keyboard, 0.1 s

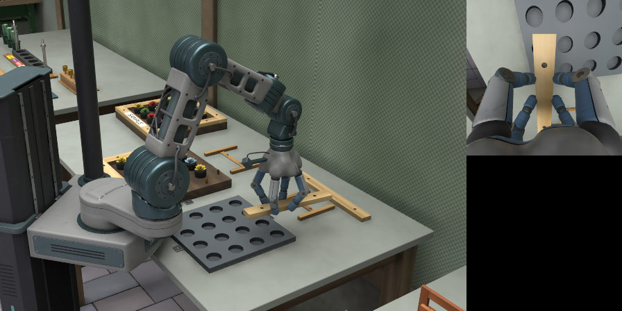R 129 791 1419, 1 100 0, 33 0 94, 48, tips 0 -33 157, 34 0 157, 0 34 157, -33 0 157. Base. Camera 894, 1 42 91, 100 -1 0

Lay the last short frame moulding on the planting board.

> a17 w17 x15
